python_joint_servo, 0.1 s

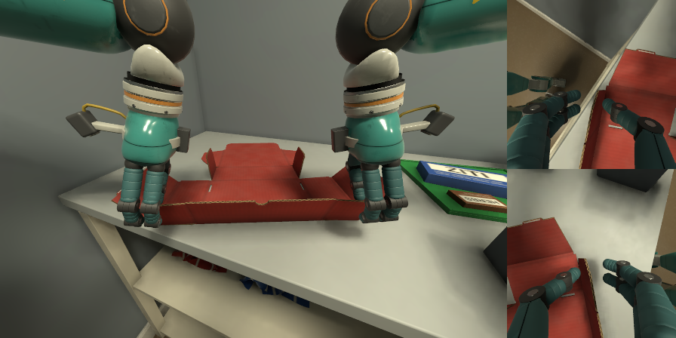R joints 82 51 -77 107 -100 95 80, 417 -182 888, -2 -25 -97, -99 11 -1, 32, tips 0 -25 146, 12 24 147, -12 24 147. L joints 83 47 -77 106 -97 97 87, 405 157 889, -6 26 -97, 98 18 -1, 31, tips 0 25 145, 12 -23 147, -12 -23 147. Torso joints 481. Base. Head 0 28. Camera 199 0 1064, 88 0 -47, 0 -100 0
right.servo_j([1.433, 0.893, -1.346, 1.876, -1.745, 1.664, 1.402])
right.gripper.move(0.032)
right.move_thumb(0.000, -0.025, 0.146)
right.move_index(0.012, 0.024, 0.147)
right.move_middle(-0.012, 0.024, 0.147)
left.servo_j([1.454, 0.825, -1.350, 1.853, -1.696, 1.693, 1.516])
left.gripper.move(0.031)
left.move_thumb(0.000, 0.025, 0.145)
left.move_index(0.012, -0.023, 0.147)
left.move_middle(-0.012, -0.023, 0.147)
torso.move(0.481)
base.move(0.000, 0.000, 0.000)
head.move(0.002, 0.488)

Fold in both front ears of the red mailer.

right.gripper.move(0.022)
right.move_thumb(0.000, -0.020, 0.146)
right.move_index(0.012, 0.018, 0.147)
right.move_middle(-0.012, 0.018, 0.147)
left.gripper.move(0.021)
left.move_thumb(0.000, 0.020, 0.145)
left.move_index(0.012, -0.017, 0.147)
left.move_middle(-0.012, -0.017, 0.147)
